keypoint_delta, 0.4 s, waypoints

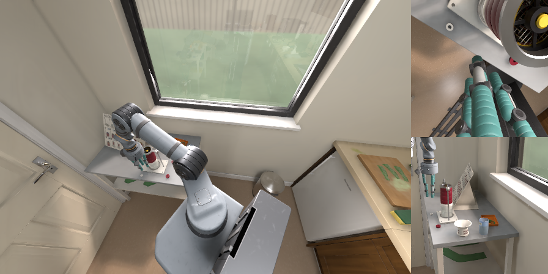R -416 819 470, 1 100 -1, 36 1 93, 30. Base. Camera 990, 0 75 67, 100 0 0

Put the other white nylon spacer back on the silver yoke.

R427618510508500499488499504 B500500500
